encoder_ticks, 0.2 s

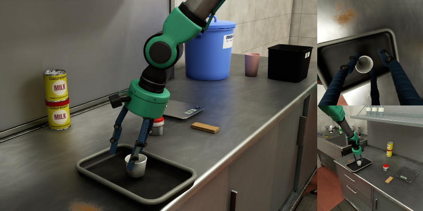R joints -69 33 32 76 0 20 90, 348 809 67, 12 31 -94, 34 88 33, 66. Torso joints 157. Camera -496 857 482, 94 -15 -31, -16 -99 -1
1268,2418,2415,2916,2047,2271,3071,66,157

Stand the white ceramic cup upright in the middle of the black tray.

1268,2427,2417,2912,2046,2267,3071,61,157
